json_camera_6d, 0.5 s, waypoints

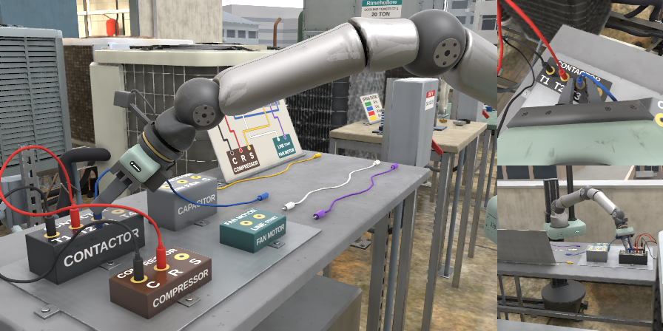R -230 58 718, -72 66 23, 8 -25 97, 23. Base. Camera 328, 1 -97 -25
{"arm": {"position": [-0.230, 0.058, 0.718], "rotation": [-0.692, -0.711, -0.121, 0.085, -0.246, 0.966], "gripper": 0.023}, "base": [0.000, 0.000, 0.000]}

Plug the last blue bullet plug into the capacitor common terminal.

{"arm": {"position": [-0.208, 0.047, 0.713], "rotation": [-0.701, -0.703, -0.118, 0.084, -0.246, 0.966], "gripper": 0.023}, "base": [0.000, 0.000, 0.000]}
